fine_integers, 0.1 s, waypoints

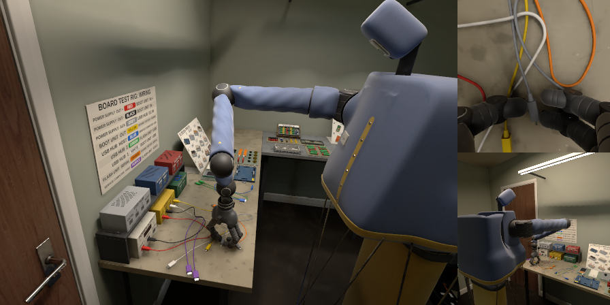R 566 -16 4, 0 1 -100, -91 42 0, 14, tips 0 -19 159, 15 17 160, -15 18 160. Base. Camera 531 771 739, 4 -92 -38, -100 -6 5
56581,-1600,447,-16893,26441,69,1432,0,-1915,15863,1517,1730,15987,-1517,1803,16019,0,0,0

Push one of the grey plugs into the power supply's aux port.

56618,-1838,334,-19367,24731,42,1213,0,-1925,15872,1517,1192,16004,-1517,1768,16027,1,-1,3
